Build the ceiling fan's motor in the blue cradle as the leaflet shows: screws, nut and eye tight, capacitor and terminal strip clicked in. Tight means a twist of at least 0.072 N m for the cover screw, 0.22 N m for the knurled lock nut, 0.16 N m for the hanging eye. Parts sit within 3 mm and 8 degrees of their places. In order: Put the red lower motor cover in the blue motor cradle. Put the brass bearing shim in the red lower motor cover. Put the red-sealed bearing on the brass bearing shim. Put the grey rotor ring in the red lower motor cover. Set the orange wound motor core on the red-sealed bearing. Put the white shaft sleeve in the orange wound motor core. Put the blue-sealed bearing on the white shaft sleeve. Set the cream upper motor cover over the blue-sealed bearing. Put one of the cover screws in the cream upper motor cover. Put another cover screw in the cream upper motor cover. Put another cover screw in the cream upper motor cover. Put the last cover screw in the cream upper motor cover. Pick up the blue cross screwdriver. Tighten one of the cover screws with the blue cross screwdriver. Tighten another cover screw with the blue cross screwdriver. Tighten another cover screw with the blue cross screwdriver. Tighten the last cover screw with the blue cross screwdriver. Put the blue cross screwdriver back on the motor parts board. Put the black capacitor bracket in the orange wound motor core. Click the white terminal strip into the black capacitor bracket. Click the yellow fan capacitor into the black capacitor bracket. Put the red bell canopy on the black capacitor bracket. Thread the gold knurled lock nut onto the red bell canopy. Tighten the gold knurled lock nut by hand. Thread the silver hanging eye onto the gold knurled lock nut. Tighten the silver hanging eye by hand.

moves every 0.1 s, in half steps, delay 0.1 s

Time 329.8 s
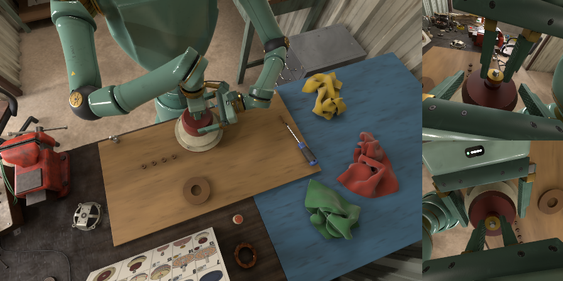C568 R489654341501600500510500401028e420617330 L488657342406531487486499599106e566653415

R498502500502622500500
R498502500502624500500
R498502500502622500500e496460492
R498502500502624502500
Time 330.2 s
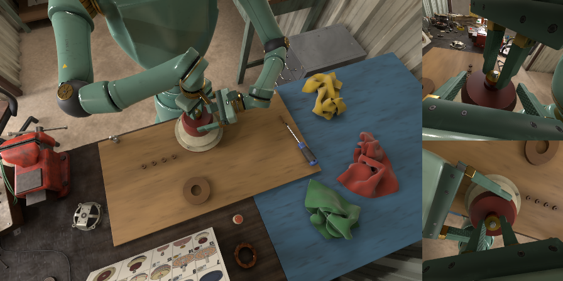C568 R489654341501600500429501429028e419609328 L488656342406530486486500599099e566653415

R498502500502622502500
R498502500502624500500e498462498
R496502500500622500500
R496502500500624502500
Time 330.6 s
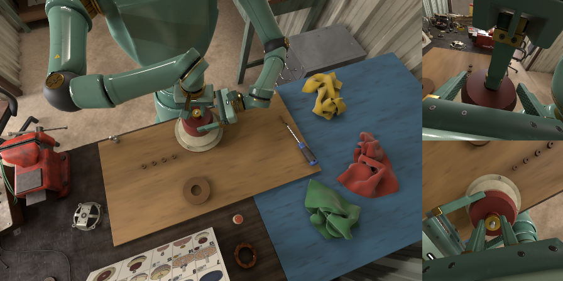C568 R489654340501600500401501511028e418600327 L488656342406530486486500599099e566653415

R498502500502622502500
R498502500502624502500
R496502502500622502500e506460504
R496502502500622502500
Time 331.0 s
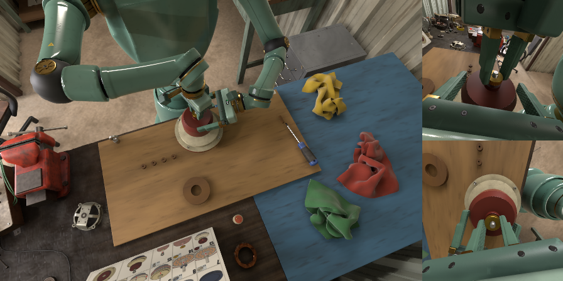C568 R489654340501600500447500585028e418591327 L488656341406530486486500599099e566653415

R496504502502622500500
R498504502502622500500
R498504502500622502500
R498504500502622502500 L504504500
